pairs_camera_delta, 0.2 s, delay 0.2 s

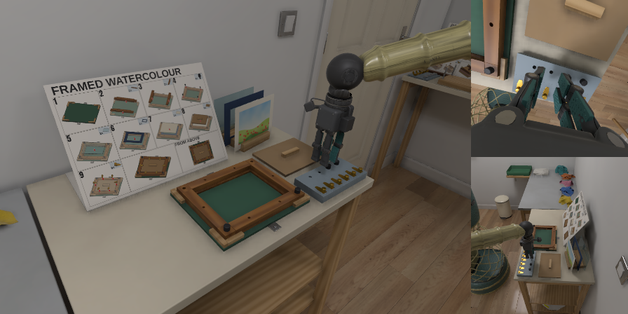R 248 -5 860, -6 85 52, 78 -28 55, 28. Camera 1316, 5 -85 -52

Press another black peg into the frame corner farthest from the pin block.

position x=+31 y=-4 z=+32 rotation rx=+0.3 ry=+0.2 rz=-0.2
